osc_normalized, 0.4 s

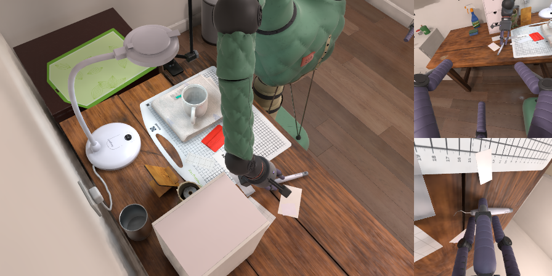R 446 -427 21, 19 53 -83, -67 68 28, 35. L 464 49 311, 22 -90 -36, -93 -30 19, 102. Camera 664 -863 960, -42 32 -85, 59 81 1

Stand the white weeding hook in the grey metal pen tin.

[-0.003, 0.000, -0.005, -0.010, -0.002, 0.000, 1.00, -0.002, 0.002, 0.001, 0.000, 0.000, 0.000, -1.00]
